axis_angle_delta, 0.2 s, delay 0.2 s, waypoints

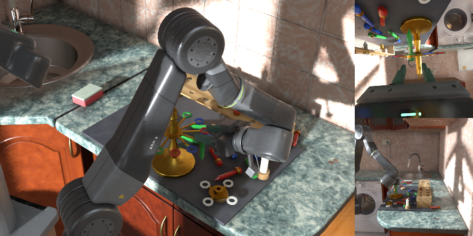R 447 -128 169, 32 88 -34, -94 34 -1, 42. Base. Camera -538 -454 996, 74 30 -60, 38 -92 0

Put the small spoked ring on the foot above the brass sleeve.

position: -1.2 -1.2 -1.5; rotation: -0.94 0.34 0.07 14.9
base: 0.0 0.0 0.0
